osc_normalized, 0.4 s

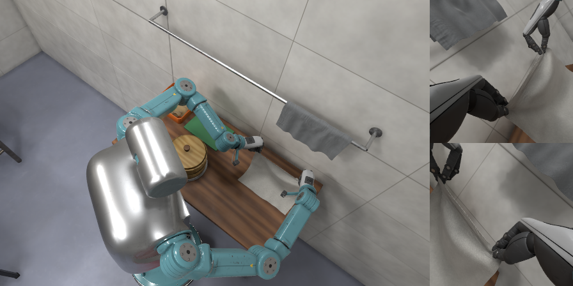R 668 -116 168, 23 20 -95, 72 62 31, 0, tips 15 41 125, 23 48 125, 4 48 126. L 560 94 176, 37 -3 -93, -92 8 -37, 0, tips 13 -43 124, 22 -49 125, 3 -47 126. Base. Camera 36 -387 1372, 26 43 -87, 90 -42 6

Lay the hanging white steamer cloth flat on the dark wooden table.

[0.103, 0.054, -0.156, 0.000, 0.000, 0.000, 1.00, 0.000, 0.000, 0.000, 0.000, 0.000, 0.000, 0.000, 0.000, 0.000, 0.109, 0.054, -0.155, 0.000, 0.000, 0.000, 0.99, 0.000, 0.000, 0.000, 0.000, 0.000, 0.000, 0.000, 0.000, 0.000, 0.000, 0.000, 0.000]
